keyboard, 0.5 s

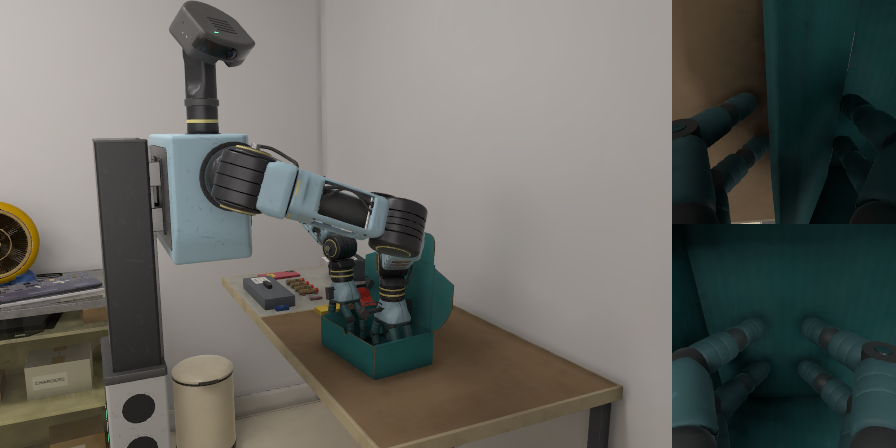R 127 524 1229, 0 100 0, -50 0 86, 25, tips 19 -21 130, 19 20 130, -19 19 130, -19 -20 130. L 24 519 1353, 7 99 -12, 49 -14 -86, 59, tips 19 48 131, 19 -28 131, -19 -19 131, -19 48 131. Base. Camera 541, 0 17 98, 100 1 0

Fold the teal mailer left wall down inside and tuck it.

R> z3 L> a3 w6 x11 index 0 8 0 ring 0 1 -1
